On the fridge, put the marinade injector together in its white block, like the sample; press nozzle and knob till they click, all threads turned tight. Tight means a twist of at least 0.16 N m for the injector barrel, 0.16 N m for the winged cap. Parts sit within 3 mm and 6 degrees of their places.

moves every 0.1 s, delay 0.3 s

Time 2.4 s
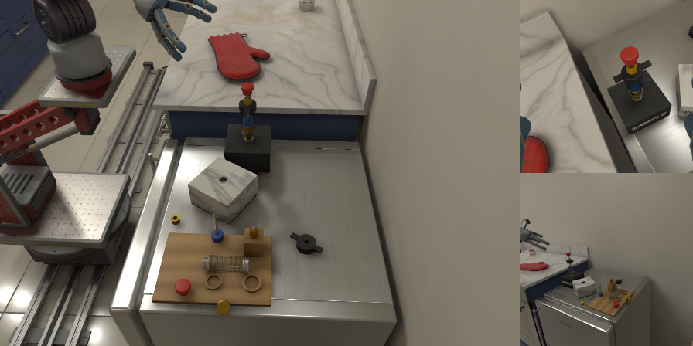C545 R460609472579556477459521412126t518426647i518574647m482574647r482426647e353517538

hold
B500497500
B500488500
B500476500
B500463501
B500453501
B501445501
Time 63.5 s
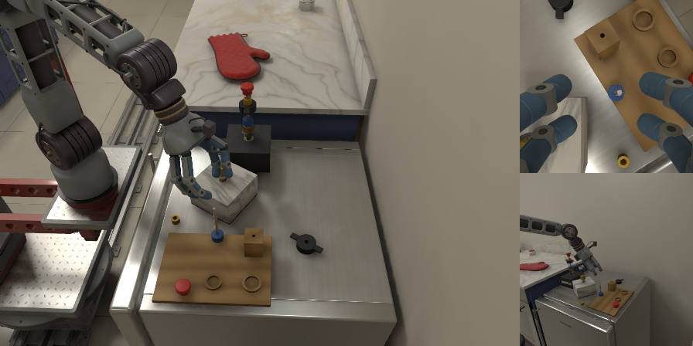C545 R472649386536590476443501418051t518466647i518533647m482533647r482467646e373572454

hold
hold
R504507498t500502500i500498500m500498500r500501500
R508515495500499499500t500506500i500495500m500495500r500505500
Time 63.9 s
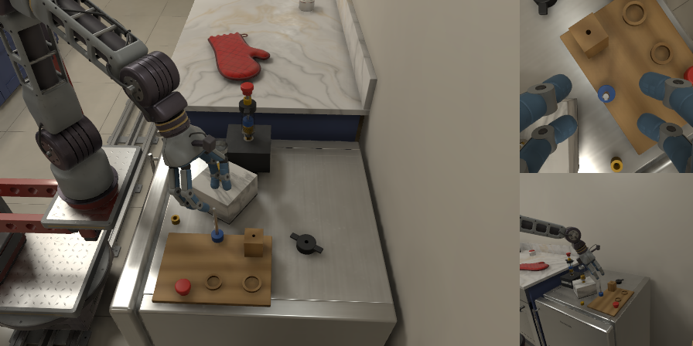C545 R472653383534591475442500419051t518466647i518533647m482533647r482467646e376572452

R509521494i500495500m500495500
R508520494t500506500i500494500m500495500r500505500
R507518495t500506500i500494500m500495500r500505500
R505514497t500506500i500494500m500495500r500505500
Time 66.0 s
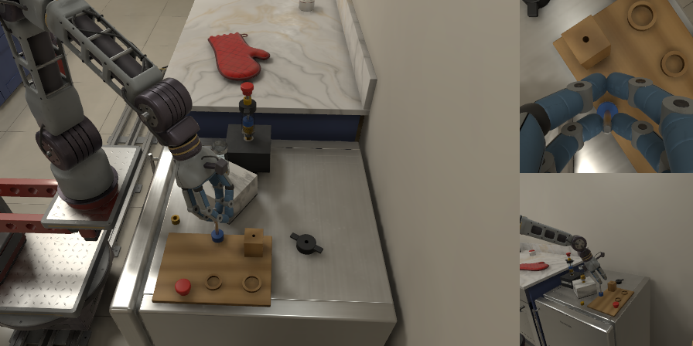C545 R476664380535591476442500418000t518494647i518507648m482511648r482490647e383573447

R500459503500499500500
R501451506500498500500t500504498i500494497
R502448510500497500500
R502449515500496500500t500503498
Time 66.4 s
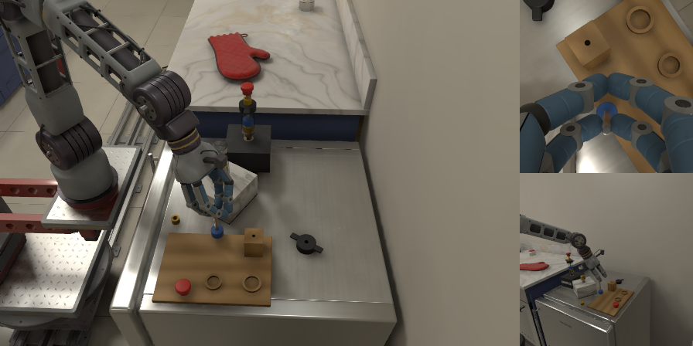C545 R476658380535591476442500418000t518495647i518507647m482510647r482490646e381573448

R502452522500495500500
R503455528500494500500i500494498
R503460535500493500500
R503468540500492500500i500495498
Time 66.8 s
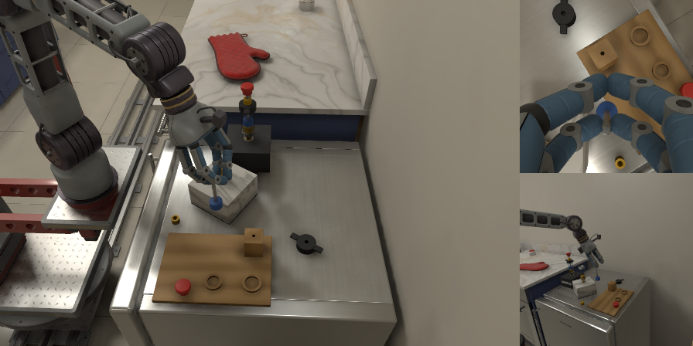C545 R477637385536591477446500416000t518495647i518507647m482510647r482490646e377572452

R501479542500492500500
R501490539500492500500
R500500531501494500500t500503498
R500507522501496500500
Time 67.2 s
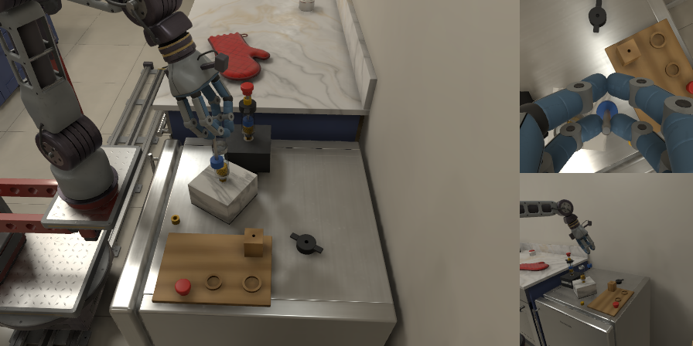C545 R478620399538590480454500411000t518495646i518507647m482510647r482490646e372572456

R500506511
hold
R500500500t500503499i500496498
hold
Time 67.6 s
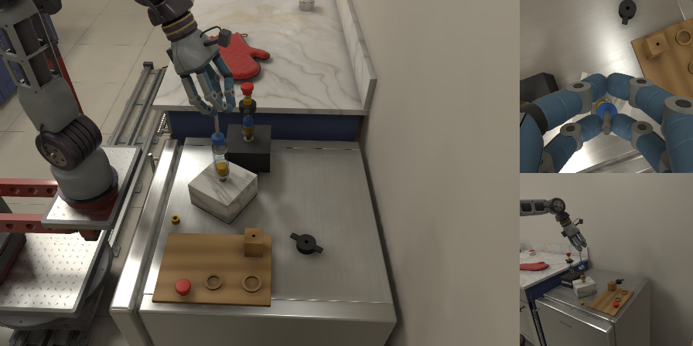C545 R479619412539590484462500407000t518495646i518507647m482510647r482490646e367572458

hold
hold
hold
hold
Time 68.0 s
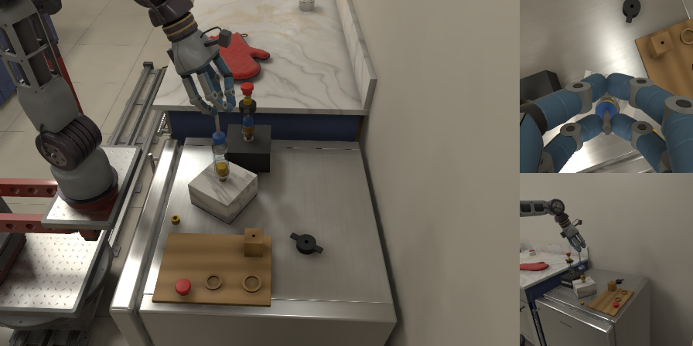C545 R479619413540590484463500407000t518494646i518507646m482510647r482490646e366572458

hold
hold
Rt500502498
hold
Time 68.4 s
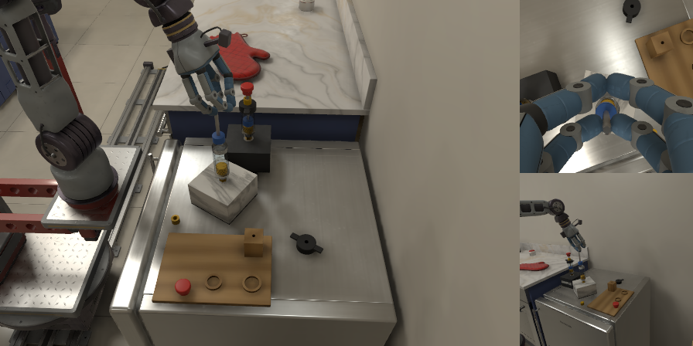C545 R479619413540590484463500407000t518494646i518507646m482510647r482490646e366572458

hold
hold
Rt500503499
hold
